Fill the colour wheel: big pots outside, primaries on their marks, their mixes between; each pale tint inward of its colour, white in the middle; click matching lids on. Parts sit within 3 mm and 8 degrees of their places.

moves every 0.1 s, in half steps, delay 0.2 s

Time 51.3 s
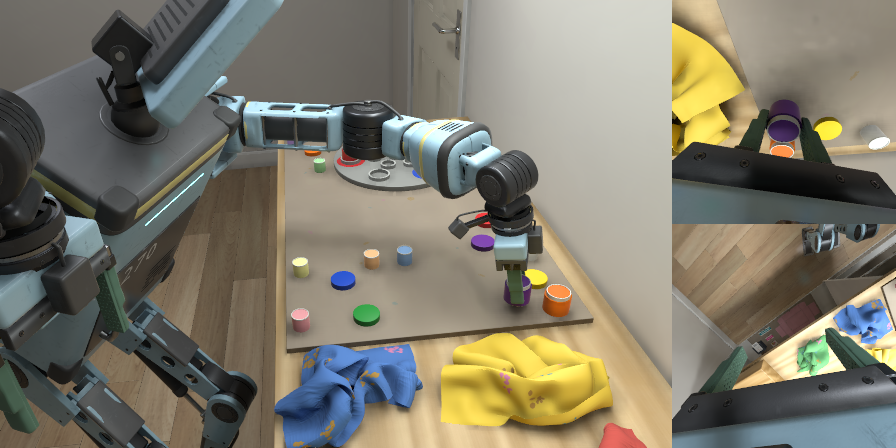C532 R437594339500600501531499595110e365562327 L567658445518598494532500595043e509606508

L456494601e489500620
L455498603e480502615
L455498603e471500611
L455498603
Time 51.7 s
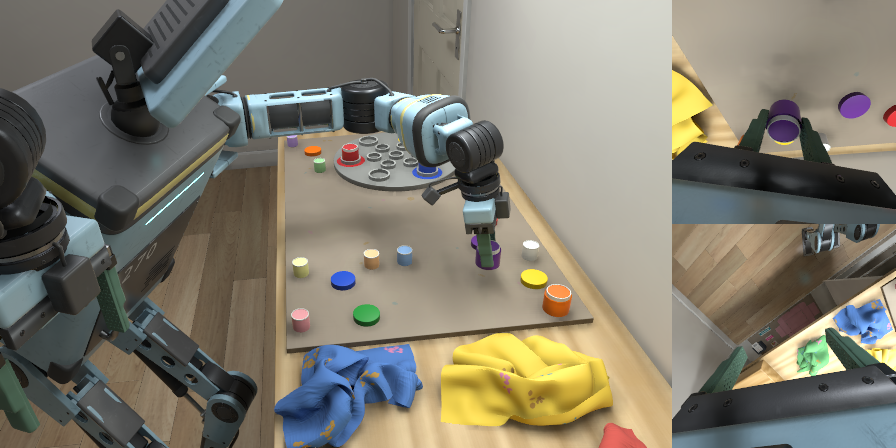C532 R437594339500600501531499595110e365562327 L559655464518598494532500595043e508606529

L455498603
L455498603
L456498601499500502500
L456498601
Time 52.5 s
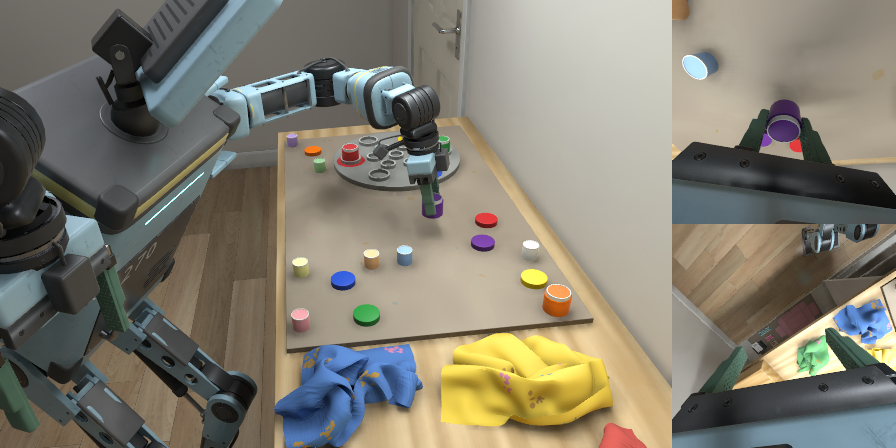C532 R437594339500600501531499595110e365562327 L540654508518598494532500595043e487606572

L456496601
L456498601
L458498602
L458496602
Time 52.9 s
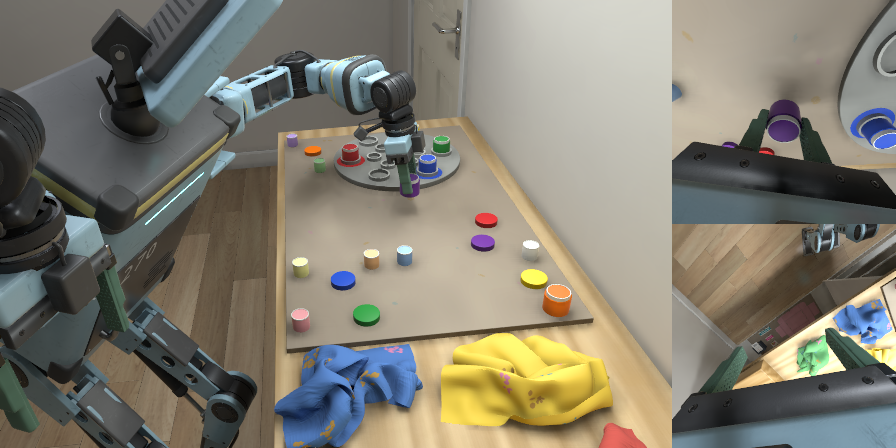C532 R437594339500600501531499595110e365562327 L530653530517598494532500595043e469606586

L457498599e410500533
L458502595e415502524
L466506581e429502517
L476512560e449500510
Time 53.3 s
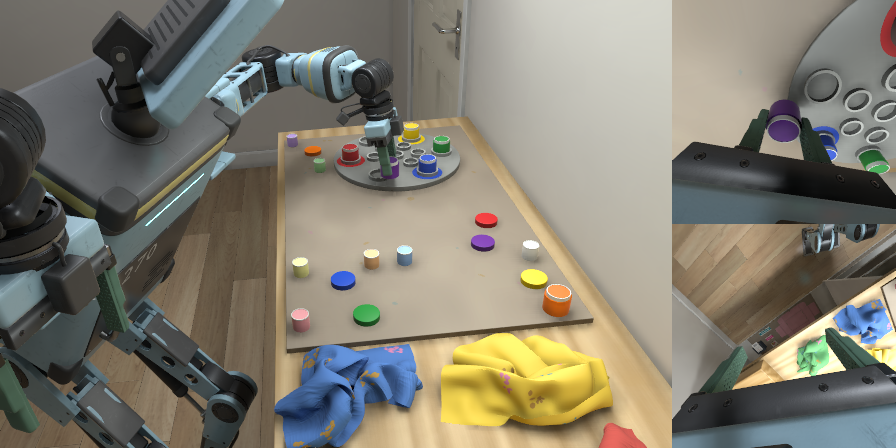C532 R437594339500600501531499595110e365562327 L521653552517598495532500595043e449604595

L484516535
L492512514
hold
L500502500
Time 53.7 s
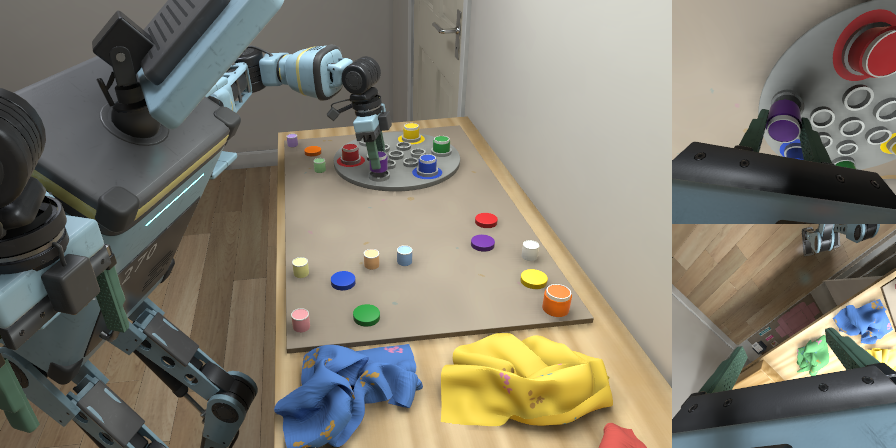C532 R437594339500600501531499595110e365562327 L516656563517598495532500595043e437604598

hold
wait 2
L504508501
L506518502
L504522501
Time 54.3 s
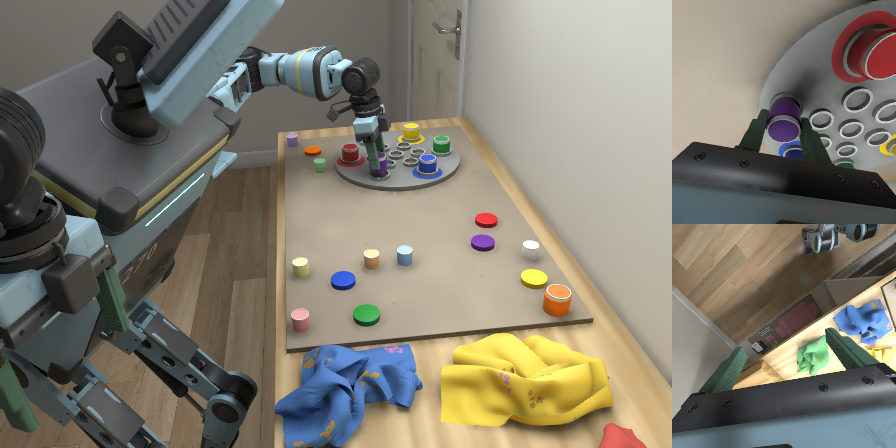C532 R437594339500600501531499595110e365562327 L516656563517598495532500595043e437604598

L501520503
L500514500
L500506500
hold
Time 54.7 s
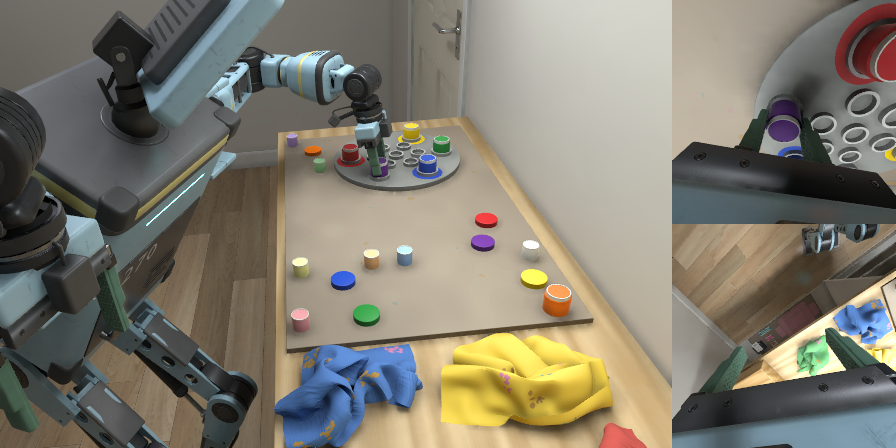C532 R437594339500600501531499595110e365562327 L517661564517598495532500595043e437604598

hold
L500500500497500501514
hold
L500498500500500500500
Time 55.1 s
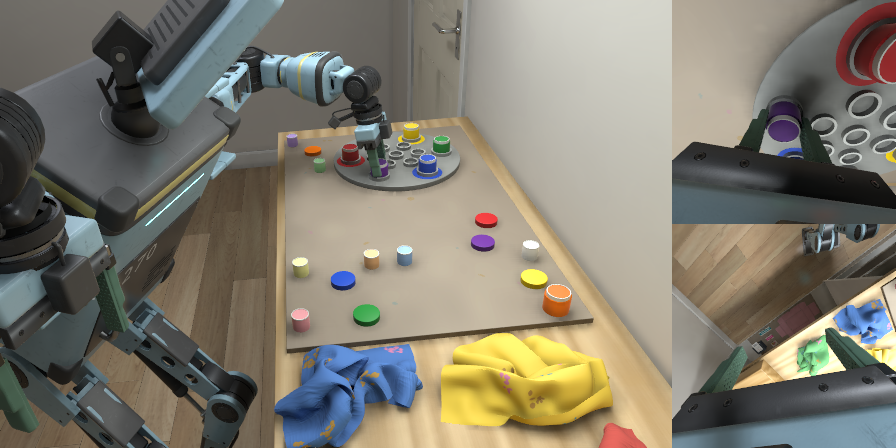C532 R437594339500600501531499595110e365562327 L517661564517598495532500595043e437604598

L500496500
L501480498
L502460494
L512434481499500497500
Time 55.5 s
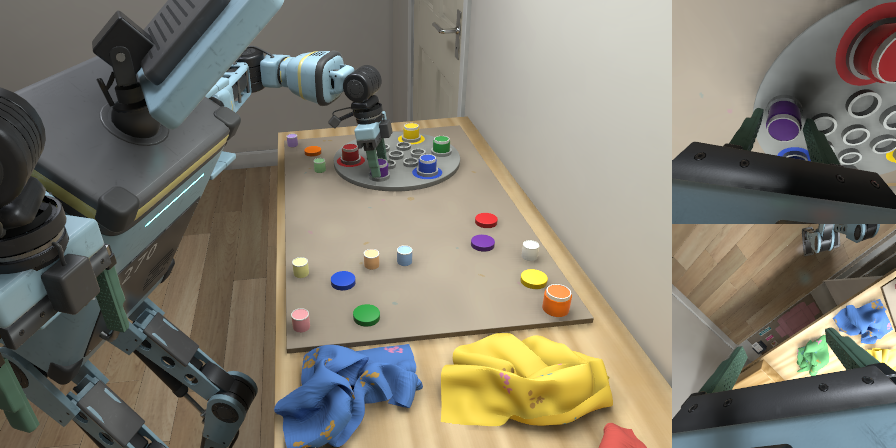C532 R437594339500600501531499595110e365562327 L517659564517598494532500595057e437604598

L522420461
L537438435499500497500
L547466413499500497500
L553490403500500496500
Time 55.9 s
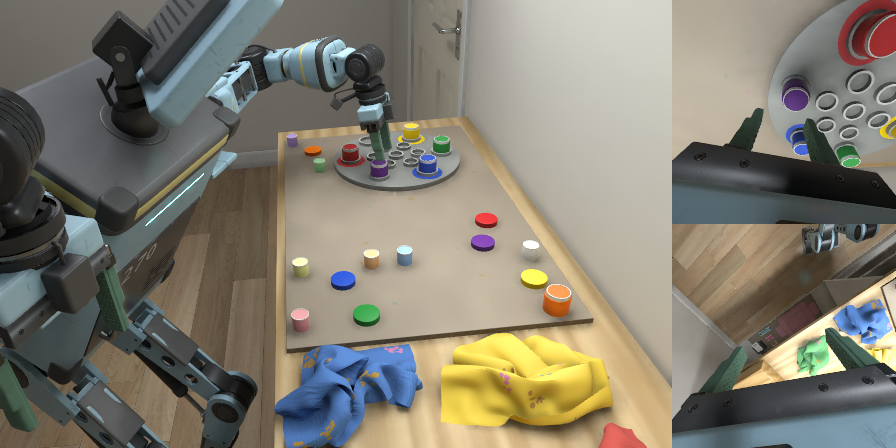C532 R437594339500600501531499595110e365562327 L520646558518598494532500595057e441604597

L553502403500500496500
L553508403497500497500
L553508403497500497500e587500455
L552506400500500496500e585496448
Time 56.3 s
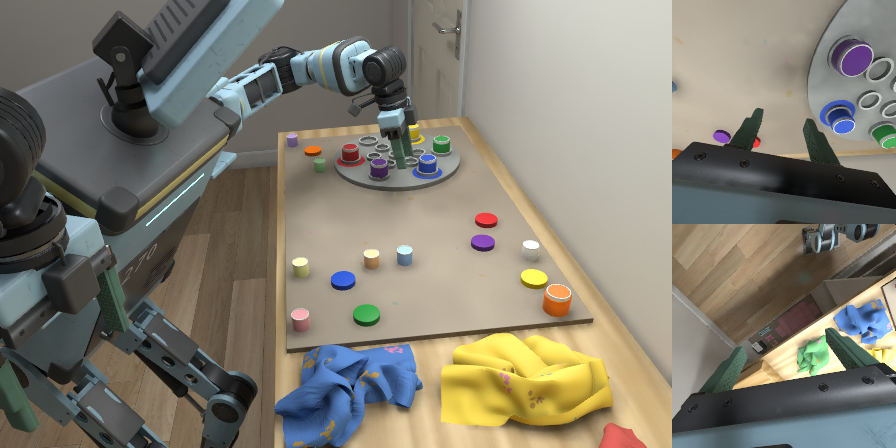C532 R437594339500600501531499595110e365562327 L533644535521597493532500595057e465605589

L554506401500500496500e581498442
L553508403500500496500e576502438
L553506403498500495500e572502432
L552506402e568502426
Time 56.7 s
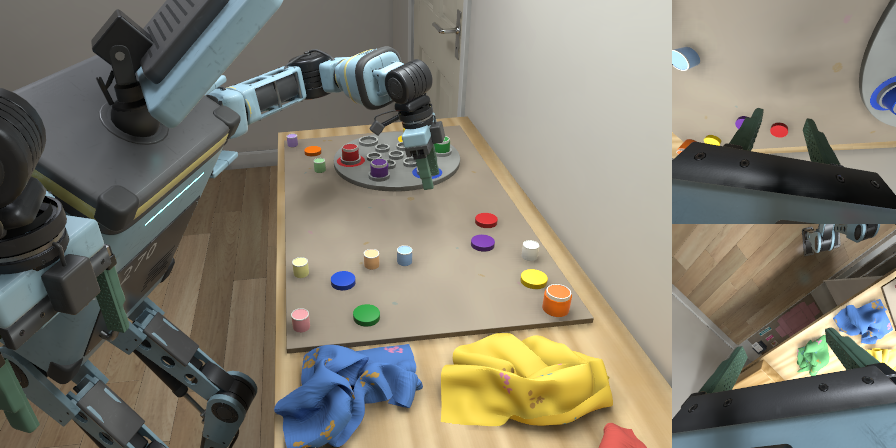C532 R437594339500600501531499595110e365562327 L543646516523597492532500595057e479604579

L552506402498500495500e563500422
L553508403
L553508403500500496500
L553506403498500495500
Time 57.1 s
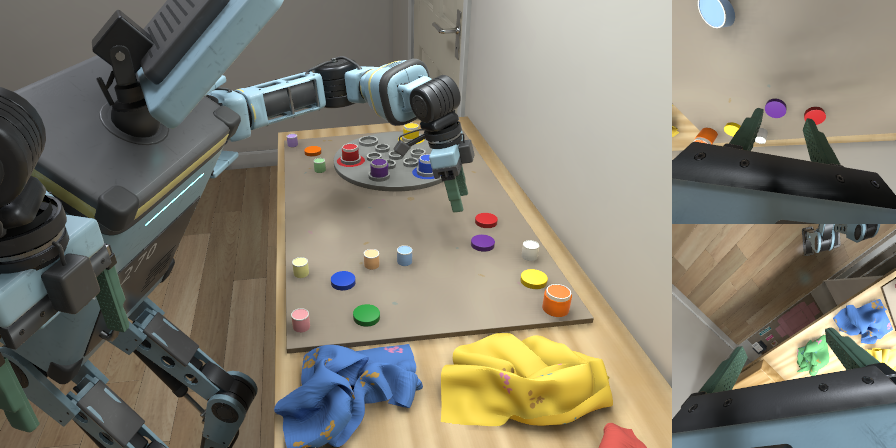C532 R437594339500600501531499595110e365562327 L556647492526596491531501595057e497605559

L553506403
L553506403500500496500
L553506403500500496500e527496394
L553506403498500495500e519494391
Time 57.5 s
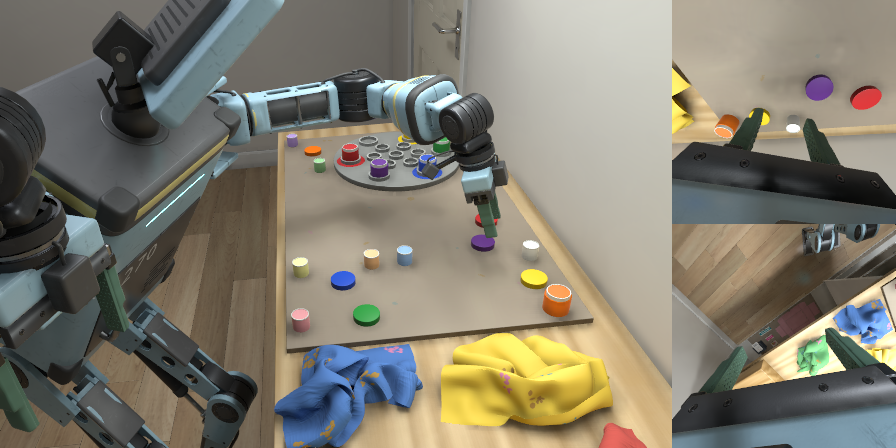C532 R437594339500600501531499595110e365562328 L566649473528596490531501595057e505605543

L553506405498502493500e514496383
L550508412
L546508421500500496500
L537512435
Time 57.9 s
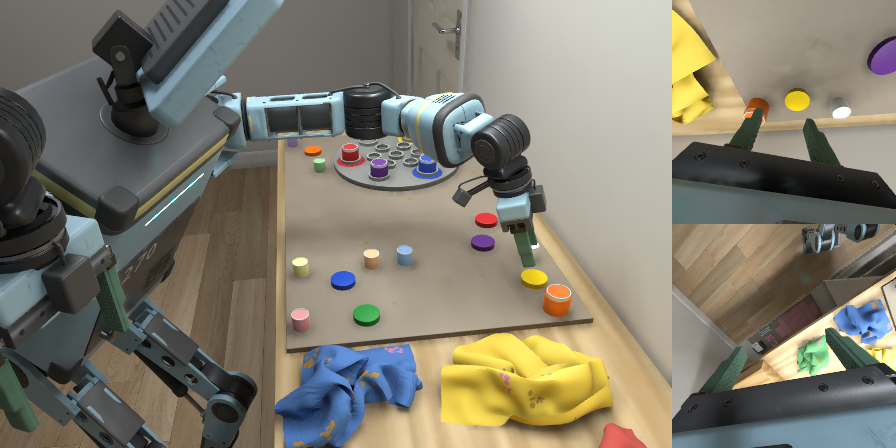C532 R437594339500600501531499595110e365562327 L577650452530595489532500595057e509605518

L527516453499500497500
L517516472
L509512488499500497500
L505506498
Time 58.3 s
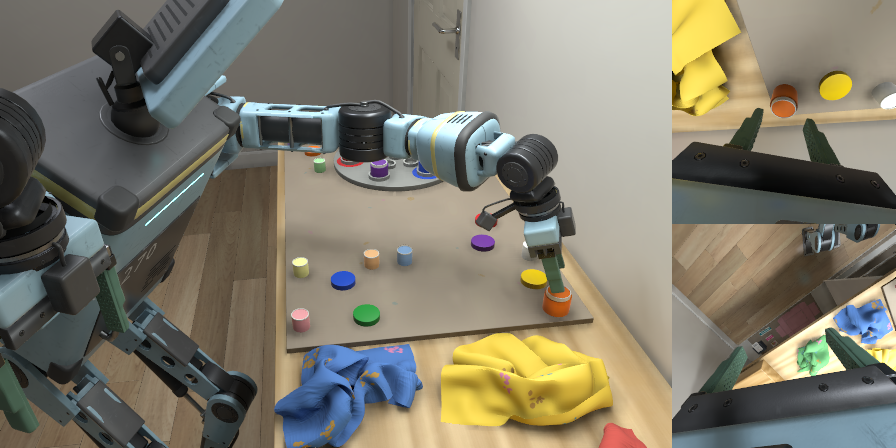C532 R437594339500600501531499595110e365562327 L584653439531594489532501595057e507605494

hold
hold
L500504500
L501520503
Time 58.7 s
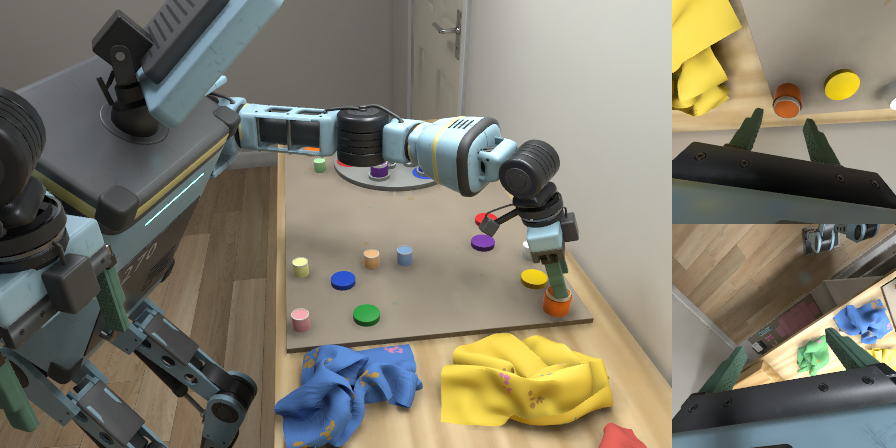C532 R437594339500600501531499595110e365562327 L585655438532594488532501595057e506606491

L505536504502500501500
L505544504
L502540501
L500528500
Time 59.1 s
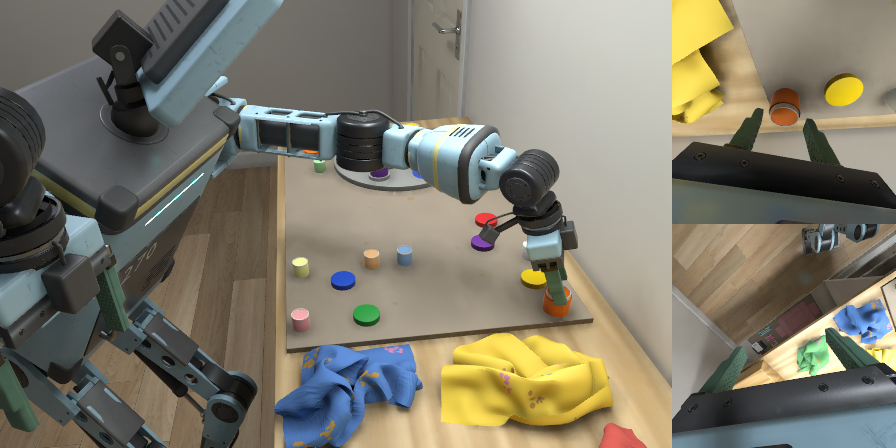C532 R437594339500600501531499595110e365562327 L586660439532594489532500595057e506608490

L500512500
L500504500
hold
hold
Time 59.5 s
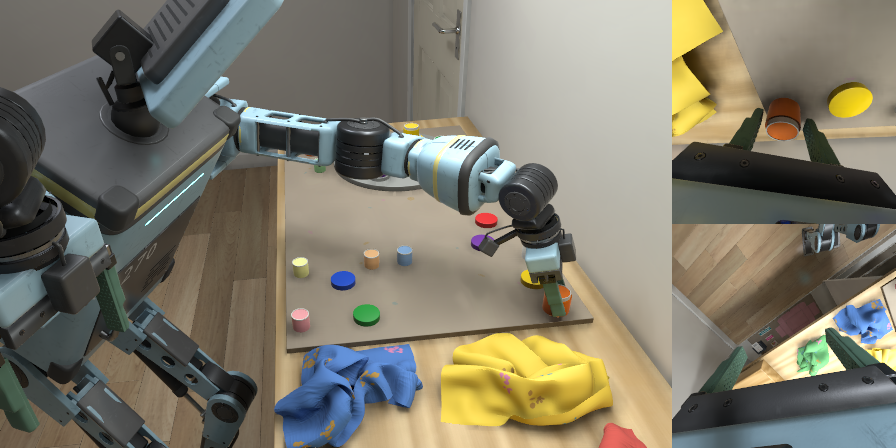C532 R437594339500600501531499595110e365562327 L586665439532594489532500595057e505611489

hold
L500500500500500500460
L500500500500500500460
L500500500500500500460
L500500500500500500490
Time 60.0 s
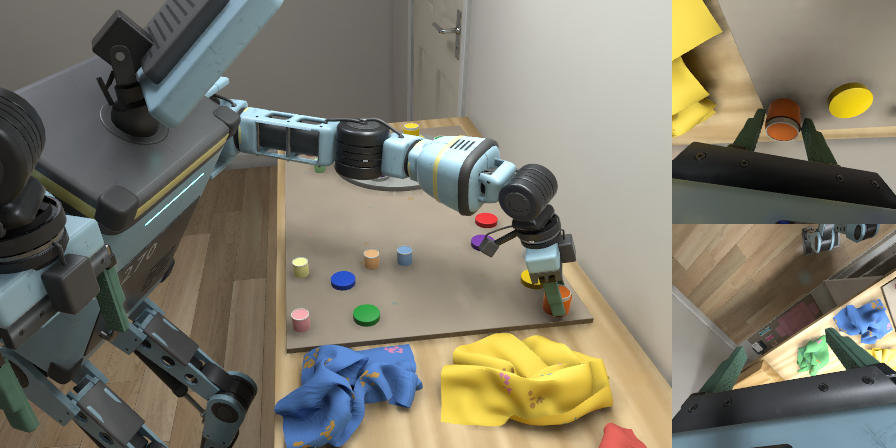C532 R437594339500600501531499595110e365562327 L586665439532594489532500595043e505611488

L499490502500500500490
L498472506500500500490
L493456519
L485452539e520478585
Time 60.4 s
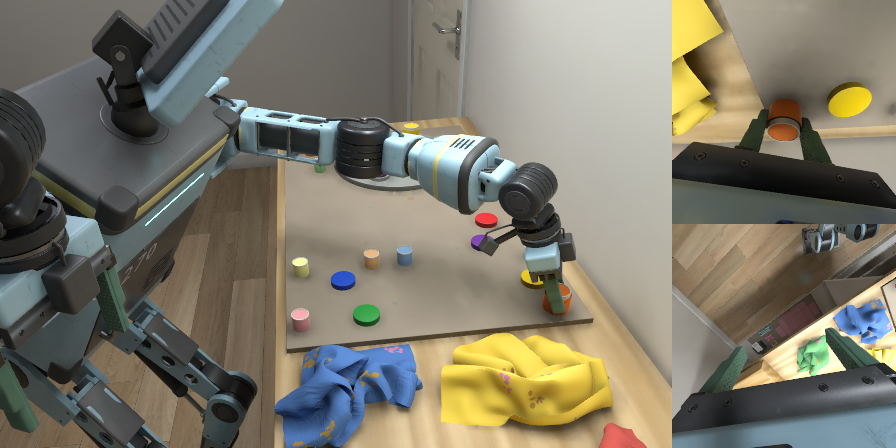C532 R437594339500600501531499595110e365562327 L586663439532594489532500595043e506610490

L477454558e519478604
L468466576e511488618
L460480590e503494628
L458492602
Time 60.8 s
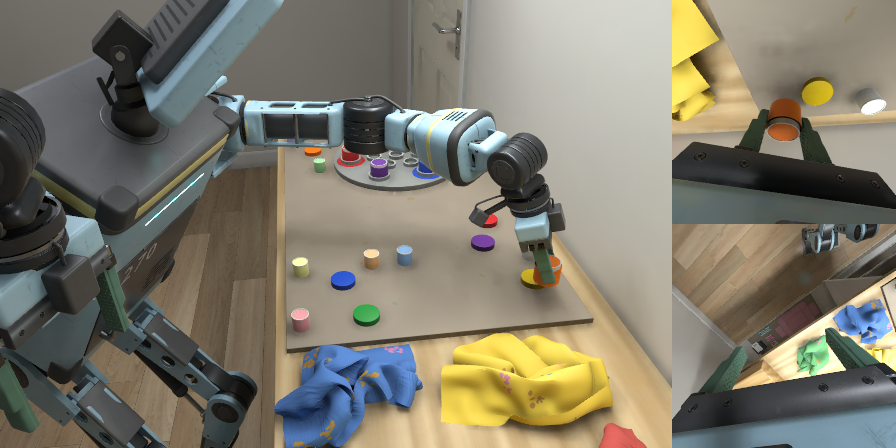C532 R437594339500600501531499595110e365562327 L582654448533594489532500595043e509607505

L456494605
L456494605
L457496603
L457496603e459496604
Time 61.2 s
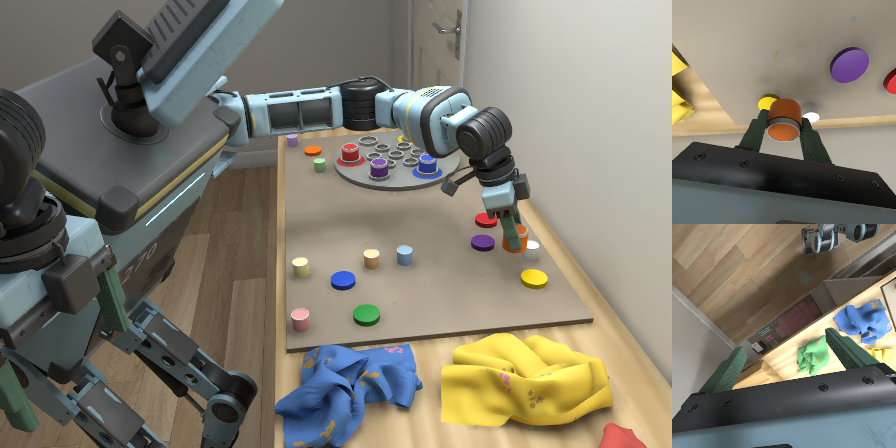C532 R437594339500600501531499595110e365562327 L573651470533594489532500595043e508606533

L457496603
L457494603
L457494603
L457494603499500502500
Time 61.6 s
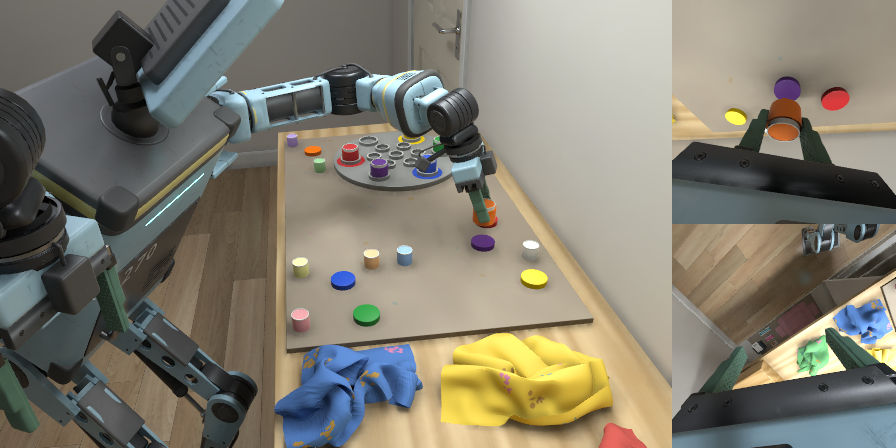C532 R437594339500600501531499595110e365562327 L563650492533594489532500595043e499606556

L457494603
L457494603
L458494602
L458494602
